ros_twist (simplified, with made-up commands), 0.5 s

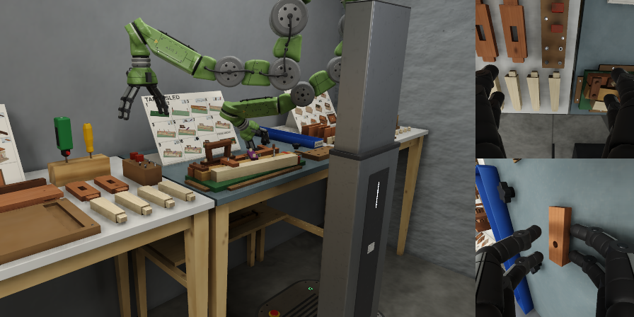R 436 -85 32, -9 -73 -68, 9 67 -73, 33, tips 18 -23 147, 18 27 148, -18 26 147, -18 -23 146. L 408 529 244, 0 0 -100, 0 -100 0, 126, tips 18 74 147, 18 -74 147, -18 -74 147, -18 74 147. Base. Camera -693 1141 436, 70 -66 -27, -69 -73 1

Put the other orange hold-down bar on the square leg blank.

right_twist: {linear: {x: 0.002, y: 0.021, z: 0.004}, angular: {x: 0.00, y: 0.00, z: 0.00}}
right_gripper: {position: 0.030}
right_thumb: {thumb_x: 0.000, thumb_y: 0.000, thumb_z: 0.000}
right_index: {index_x: 0.000, index_y: -0.009, index_z: -0.002}
right_middle: {middle_x: 0.000, middle_y: -0.006, middle_z: -0.002}
right_ring: {ring_x: 0.000, ring_y: 0.000, ring_z: 0.000}
left_twist: {linear: {x: 0.000, y: 0.000, z: 0.000}, angular: {x: 0.00, y: 0.00, z: 0.00}}
left_gripper: {position: 0.126}
left_thumb: {thumb_x: 0.000, thumb_y: 0.000, thumb_z: 0.000}
left_index: {index_x: 0.000, index_y: 0.000, index_z: 0.000}
left_middle: {middle_x: 0.000, middle_y: 0.000, middle_z: 0.000}
left_ring: {ring_x: 0.000, ring_y: 0.000, ring_z: 0.000}
cmd_vel: {linear: {x: 0.000, y: 0.000}, angular: {z: 0.000}}
